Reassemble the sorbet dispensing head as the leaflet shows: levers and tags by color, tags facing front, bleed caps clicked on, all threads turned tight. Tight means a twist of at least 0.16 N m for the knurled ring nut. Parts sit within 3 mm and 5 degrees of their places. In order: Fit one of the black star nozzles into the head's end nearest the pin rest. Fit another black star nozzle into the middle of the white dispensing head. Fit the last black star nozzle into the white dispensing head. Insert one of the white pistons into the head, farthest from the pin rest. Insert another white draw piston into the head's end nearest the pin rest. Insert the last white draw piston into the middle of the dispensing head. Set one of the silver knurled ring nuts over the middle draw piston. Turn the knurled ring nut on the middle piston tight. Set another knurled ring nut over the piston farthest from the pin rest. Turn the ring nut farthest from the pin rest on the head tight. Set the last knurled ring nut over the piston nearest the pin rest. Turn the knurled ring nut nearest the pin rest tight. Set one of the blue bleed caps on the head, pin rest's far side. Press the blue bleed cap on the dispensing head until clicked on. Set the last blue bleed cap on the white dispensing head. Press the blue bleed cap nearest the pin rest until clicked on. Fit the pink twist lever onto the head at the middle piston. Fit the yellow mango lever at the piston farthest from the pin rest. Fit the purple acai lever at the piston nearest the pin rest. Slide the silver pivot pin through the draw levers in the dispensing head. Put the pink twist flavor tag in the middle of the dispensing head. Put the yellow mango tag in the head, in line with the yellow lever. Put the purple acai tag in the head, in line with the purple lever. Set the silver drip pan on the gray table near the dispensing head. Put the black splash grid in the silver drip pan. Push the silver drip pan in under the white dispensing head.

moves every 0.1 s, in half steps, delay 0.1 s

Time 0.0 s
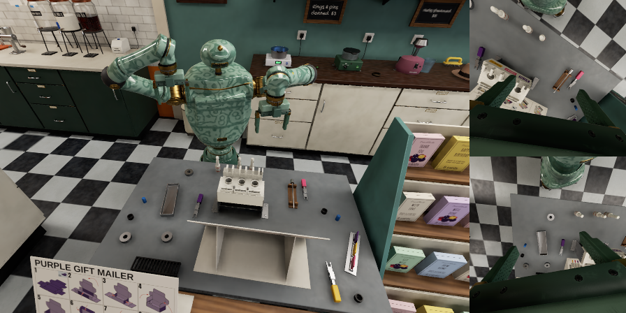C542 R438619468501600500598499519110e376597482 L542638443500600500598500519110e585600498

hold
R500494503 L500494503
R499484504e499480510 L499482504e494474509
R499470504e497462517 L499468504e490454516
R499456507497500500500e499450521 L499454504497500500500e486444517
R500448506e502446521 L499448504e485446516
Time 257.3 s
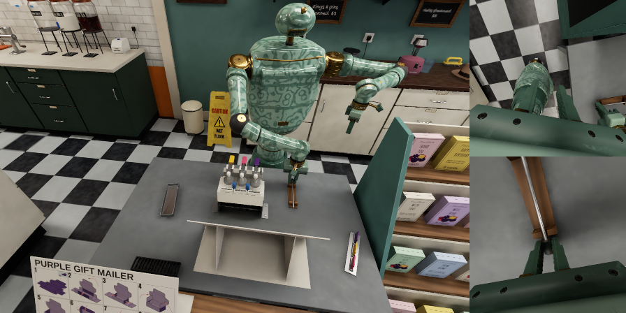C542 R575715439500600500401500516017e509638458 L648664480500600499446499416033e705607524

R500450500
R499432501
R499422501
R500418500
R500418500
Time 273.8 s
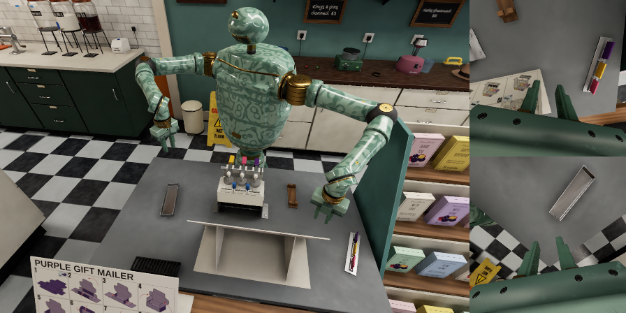C542 R430663443501600500439500421030e402596508 L586685364500600501584500446029e629604415

L521508487497490500500
hold
hold
hold
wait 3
L497500500
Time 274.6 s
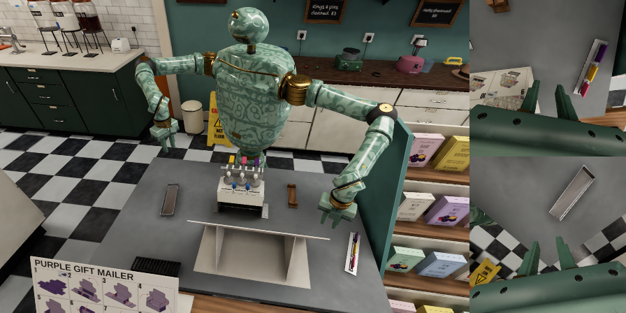C542 R430663443501600500439500421030e402596508 L590686361500600500588500452029e630604415

hold
hold
L501498501
hold
L506502494
L515506484
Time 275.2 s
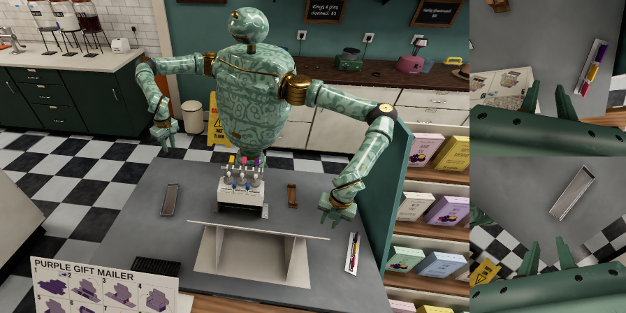C542 R430663443501600500439500421030e402596508 L589686361500600500588500452029e630604415

L530514470
L544522456
L553526446
L559526443
L559526443
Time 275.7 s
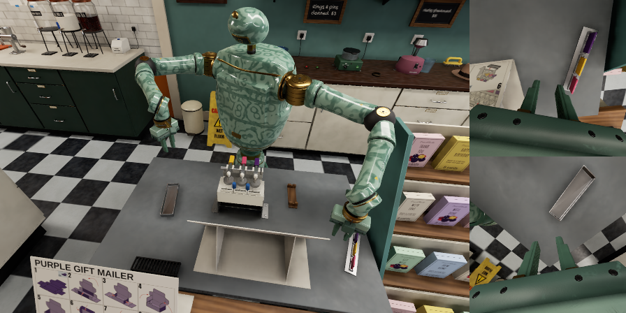C542 R430663443501600500439500421030e402596508 L600692351500600500588500452029e626605411

L556526443499498499500
L549522450e460512463
L537518463
L521508476
L510504493
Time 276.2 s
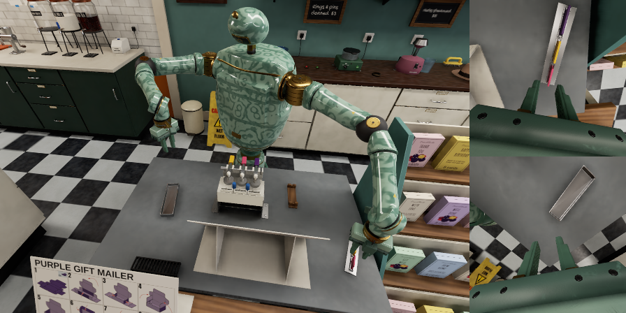C542 R430663443501600500439500421030e402596508 L612698338500600500588500453029e617609403

hold
hold
hold
L501524501
L501550504
L500554503
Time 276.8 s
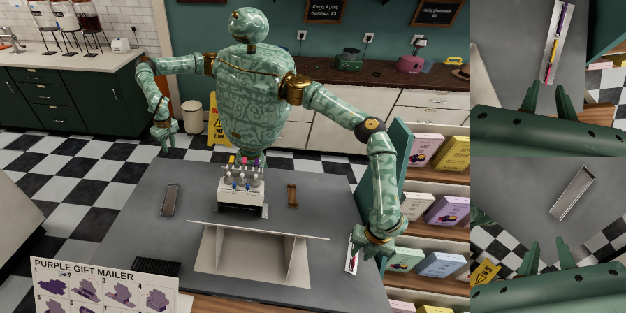C542 R430663443501600500439500421030e402596508 L613700338500600500588500452029e615610402

L501542501
L501536501
L499534501
L500522500500502500500
hold
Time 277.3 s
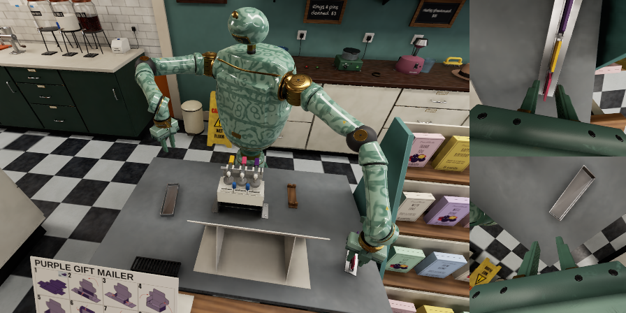C542 R430663443501600500439500421030e402596508 L613712338500600500588500452029e609617399

hold
hold
hold
L500500500500500500471
hold
hold
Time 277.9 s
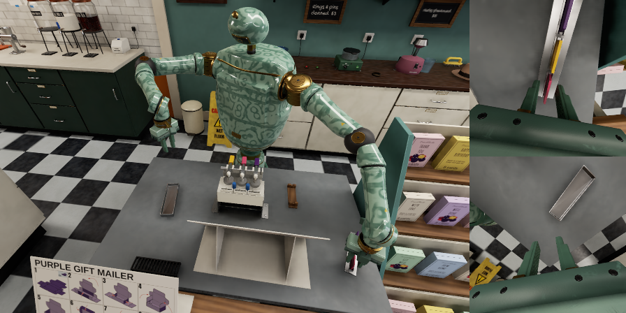C542 R430663443501600500439500421030e402596508 L613713338500600500588500452014e608618398

hold
L499496501
L499490501
L501482501
L501470501
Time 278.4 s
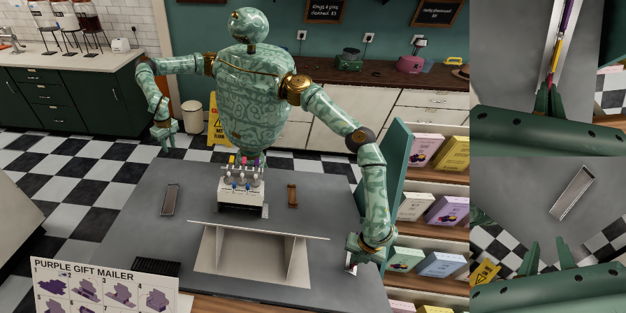C542 R430663443501600500439500421030e402596508 L613712338500600500588500452003e609617399

L500458500
L494448503500506500500
L489444509500514500500
L472446517500534500500
L455448526501554501500
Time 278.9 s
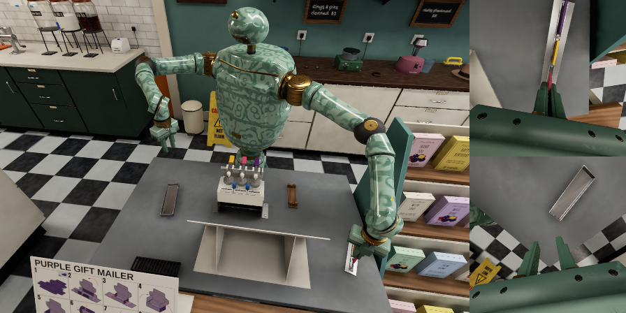C542 R430663443501600500439501421030e402596508 L611699339500600500584499445003e616611402

L442450533501568501500
L437452536500574500500
L435454537500578500500
L435456537501580501500
L435460537501580501500
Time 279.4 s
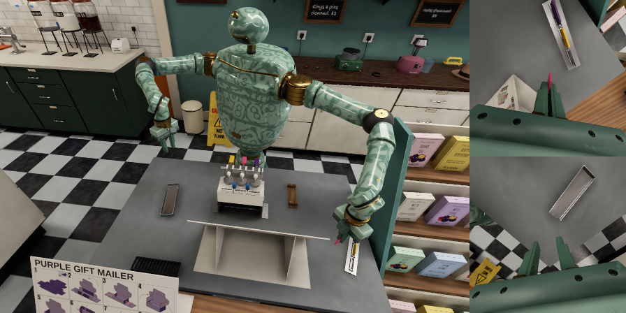C542 R430663443501600500439501421030e402596508 L595687348500600499532499405003e624606409

L435466537500578500500
L434472539500578500500
L434478539501578501500
L435484537501578501500
L434486536500578500500
